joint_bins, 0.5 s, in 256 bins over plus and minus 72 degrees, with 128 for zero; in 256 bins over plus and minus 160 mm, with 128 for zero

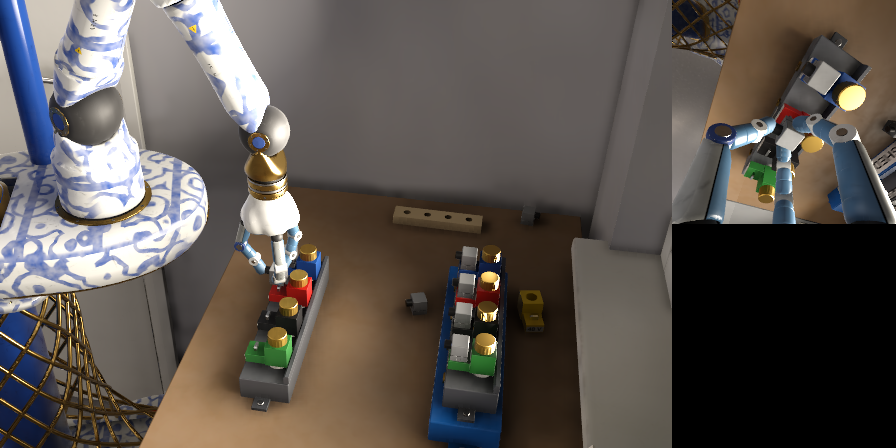R joints 47 20 18 136 -15 25 4, 335 -158 924, 1 -1 -100, 94 -34 1, 25, tips 0 -19 145, 17 10 146, -19 10 146. Torso joints 587. Base. Camera 301 -1218 1758, 10 81 -58, 99 -13 0

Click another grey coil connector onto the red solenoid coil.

125 131 125 131 124 119 129 17 128 128 128 128 128 128 128 128 128 128 128 128 128
